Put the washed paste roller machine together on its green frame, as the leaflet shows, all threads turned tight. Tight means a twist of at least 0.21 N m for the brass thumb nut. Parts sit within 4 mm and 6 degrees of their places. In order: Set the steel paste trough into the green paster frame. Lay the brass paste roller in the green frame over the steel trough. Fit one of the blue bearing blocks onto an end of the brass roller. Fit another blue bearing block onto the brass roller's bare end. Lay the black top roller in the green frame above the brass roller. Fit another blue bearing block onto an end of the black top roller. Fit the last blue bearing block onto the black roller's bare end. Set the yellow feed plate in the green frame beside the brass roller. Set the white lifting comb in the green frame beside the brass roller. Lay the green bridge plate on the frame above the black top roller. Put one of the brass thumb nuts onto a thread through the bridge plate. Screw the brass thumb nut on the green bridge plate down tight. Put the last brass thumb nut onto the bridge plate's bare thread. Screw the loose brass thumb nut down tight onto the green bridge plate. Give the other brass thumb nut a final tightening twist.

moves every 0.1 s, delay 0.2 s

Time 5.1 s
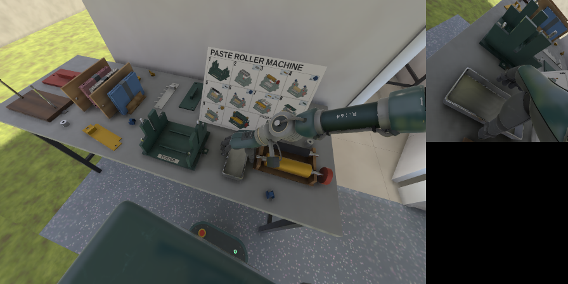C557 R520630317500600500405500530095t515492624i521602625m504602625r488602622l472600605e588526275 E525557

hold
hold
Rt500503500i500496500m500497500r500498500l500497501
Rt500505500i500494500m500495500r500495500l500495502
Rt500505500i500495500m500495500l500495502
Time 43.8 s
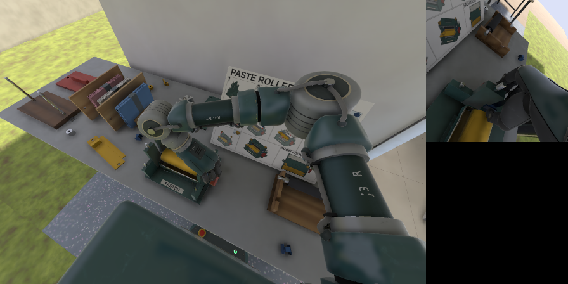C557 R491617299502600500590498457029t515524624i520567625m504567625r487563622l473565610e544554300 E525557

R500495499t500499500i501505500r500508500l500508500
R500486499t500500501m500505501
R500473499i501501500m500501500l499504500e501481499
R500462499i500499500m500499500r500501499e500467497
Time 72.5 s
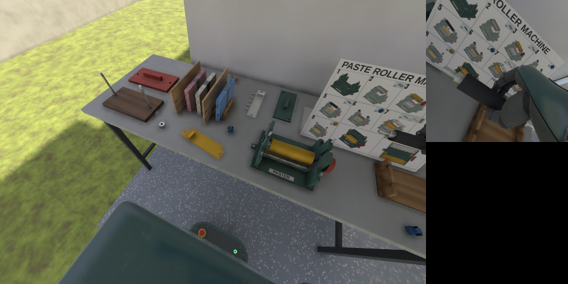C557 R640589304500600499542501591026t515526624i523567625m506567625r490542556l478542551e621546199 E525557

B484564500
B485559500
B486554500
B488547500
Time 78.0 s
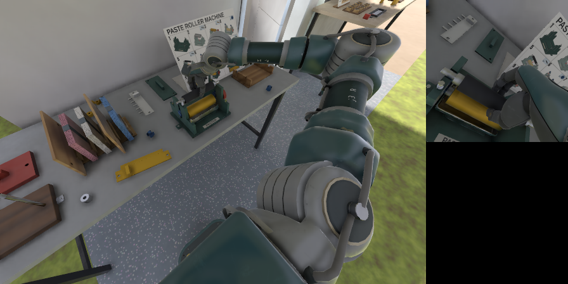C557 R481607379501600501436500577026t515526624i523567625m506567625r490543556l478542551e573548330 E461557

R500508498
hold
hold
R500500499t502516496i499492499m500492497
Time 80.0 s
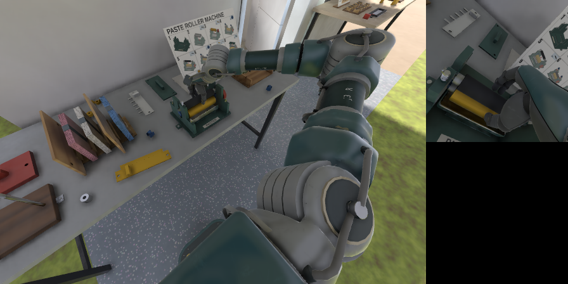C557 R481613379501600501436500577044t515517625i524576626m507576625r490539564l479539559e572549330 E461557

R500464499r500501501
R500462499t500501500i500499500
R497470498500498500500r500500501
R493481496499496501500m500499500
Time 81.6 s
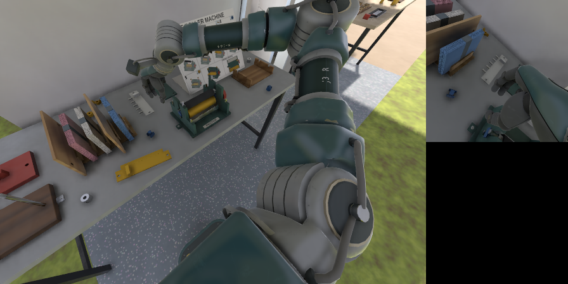C557 R444595357496600495421500562035t515522624i524572625m506573625r490540565l479540560e550537338 E461557

R478516485499495502500i500499499
R481519487499495501500
R485523490498495501500
R489527493498495501500
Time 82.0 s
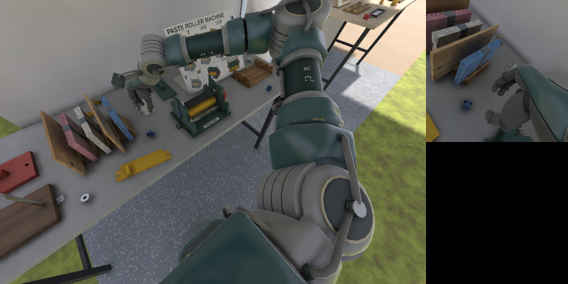C557 R435600351495600492417500556036t515522624i524572626m506572625r490540566l479539560e540538341 E461557

R494531495499494502500e492513503
R497531496499495502500e495511502
R499521498499497501500e497507501
Re499505501
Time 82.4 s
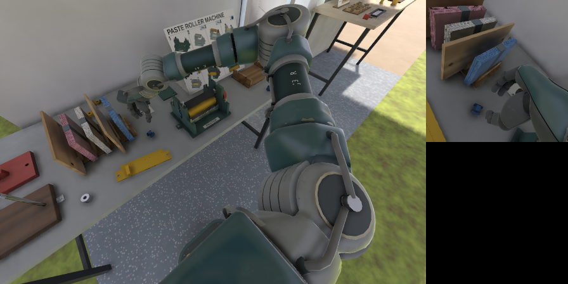C557 R429613348494599489412500548035t515522624i524571625m506572625r490540566l479539560e535543343 E461557

hold
hold
R499517496500501500500
R498532494
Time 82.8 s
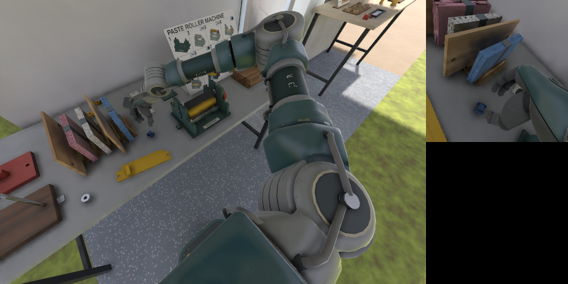C557 R429617348493599488412500547035t515522624i524571625m506572625r490540566l479539560e534546343 E461557

R498537494500501500500
R499531497500501500500
R500523498
R500516498
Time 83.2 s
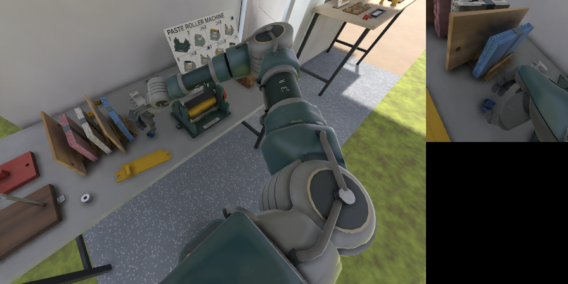C557 R428629347493599488412500548035t515522624i524571625m506572625r490540566l479539560e531551344 E461557

hold
R500503499
hold
Rt500505500i500496500m500496500
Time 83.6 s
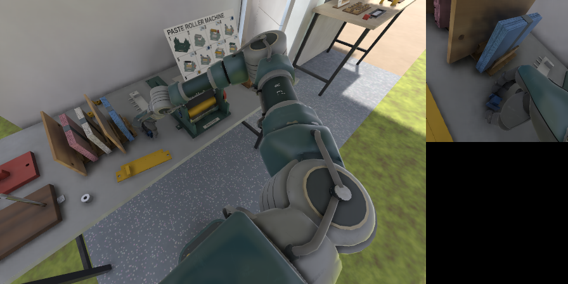C557 R428634347493599488412500548035t515522624i524571625m506572625r490540566l479539560e530555344 E461557

hold
Ri500496500m500496500
Rt500504500i500496500m500496500
Rt500504500i500496500m500496500
Rt500504500i500496500m500496500
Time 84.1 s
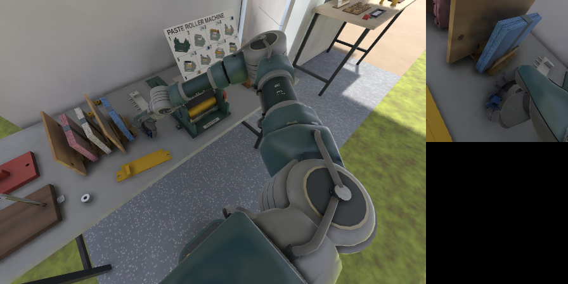C557 R428634347493599488412500548026t515526624i524567625m506568625r490540566l479539560e530555344 E461557

Rt500504500i500496500m500496500
Rt500499500i500496500m500495500
Rt500502499i500499500m500499500l500500499
Rt501509498i499498499m500499499r500501498l500500498
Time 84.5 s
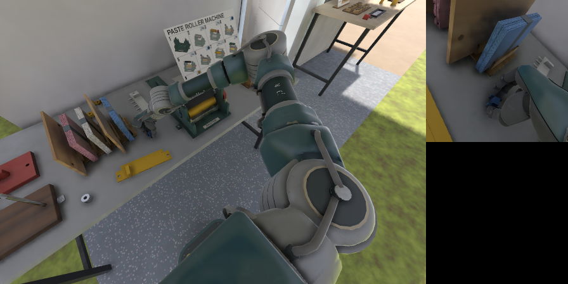C557 R428634347493599488412500548019t515529625i524563625m506563625r490540566l479539560e530555344 E461557

Rt501515496i499497499m500497498r500500497l501500497
Ri499495498m500495497r500500497
R500495499i499493498m500493498r500500497l501501497
R500485499m500493498r500500497e502488499
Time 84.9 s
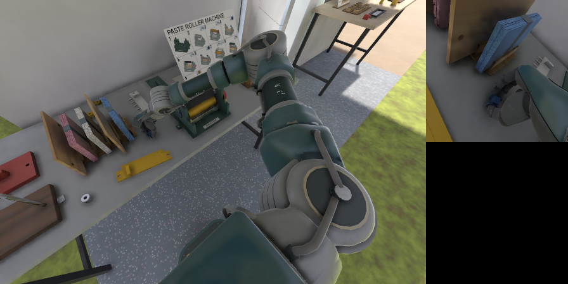C557 R428634347493599488412500548017t515532624i523563625m506564625r490540564l479539558e530555344 E461557

R500475500r500500497l500500498
R501470501r500500497l500500498
R502466502500501500500
R502466502500504500500r500501497l500501498
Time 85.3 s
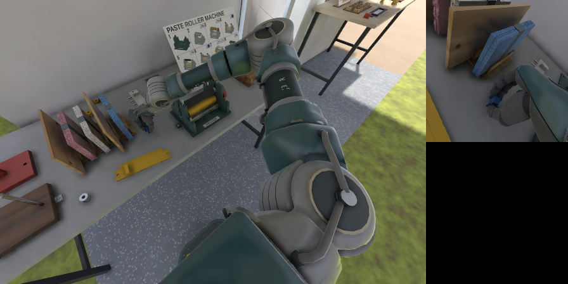C557 R429627347493599488413500548017t515531624i523563625m507563625r490540561l479540555e531549344 E461557

R501464502500509500500
R500462500500515500500
R501465500500518500500r499501499l500501498
R503471500500519500500e498480497
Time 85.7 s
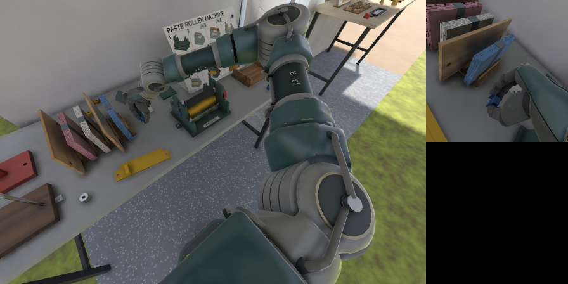C557 R429610348492599488417500556017t515531624i523563625m507563625r490541558l479541552e534543343 E461557

R507478504500520499500e500484498
R512483507501520499500r500501499e503489498
R518487510500520499500e507492497
R523488513500520500500
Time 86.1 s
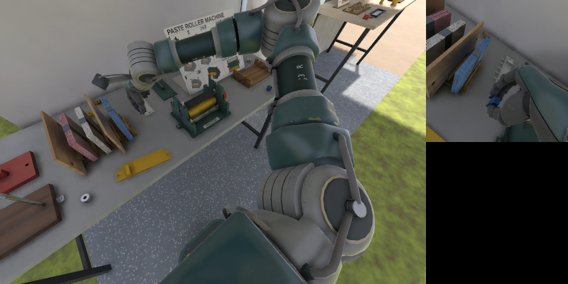C557 R432600350489599491437500578017t515531624i523563625m507563625r490542557l478542551e535537341 E461557

R528490517500520500500
R533493520500519500500
R535496522501519499500
R535498521501519499500
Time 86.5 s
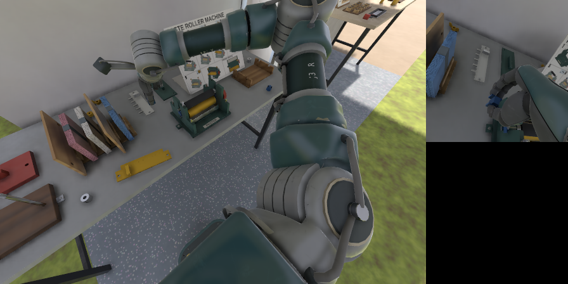C557 R442594357487599494462500593017t515531624i523563625m507563625r490542556l478542551e540535340 E461557

R532499520500520499500
R532499519500520500500
R531499519500520500500e514499496
R532499519500519499500
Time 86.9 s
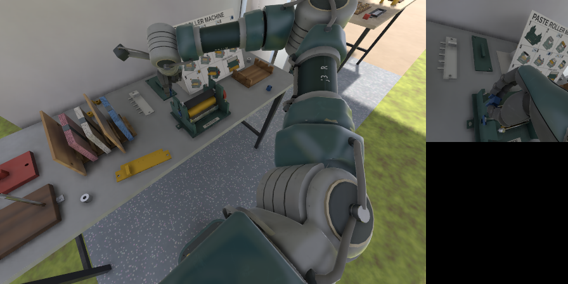C557 R456593366486599498490500600017t515531624i523563625m507563625r490542556l478542551e548536339 E461557

R531499520500519499500
R531499520501520499500
R532499520501520500500
R533499520500520500500
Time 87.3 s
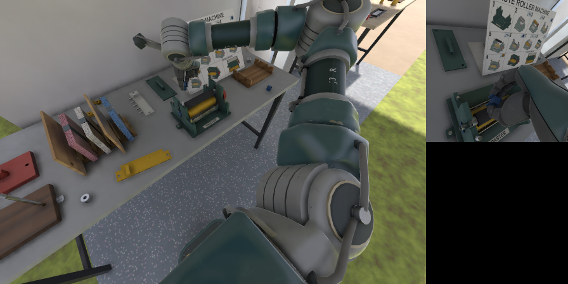C557 R470593375486599502519500598017t515531624i523563625m507563625r490542556l478542551e554537337 E461557

R537499523500520499500
R541499526500520499500e513502495
R540501525500519499500e510502496
R534502520501519500500e506503498
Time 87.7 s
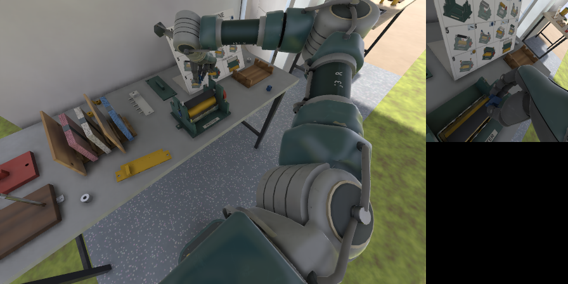C557 R485593385488599506546500589017t515531624i523563625m507563625r490542556l478542551e558539336 E461557

R524504514501520500500e498501501
R515506509500520500500
R507505504500515499500
hold
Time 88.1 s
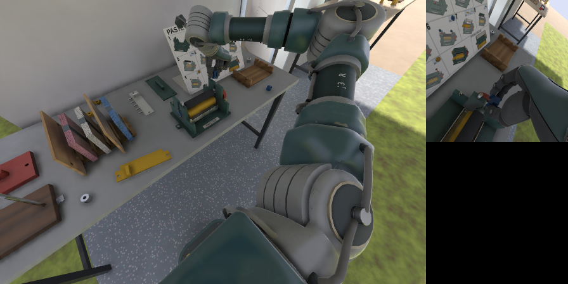C557 R498594394490599510570500572017t515531624i523563625m507563625r490542556l478542551e561539335 E461557

R500501499501502499500
hold
R499500498500500500500
R499504498501500500500
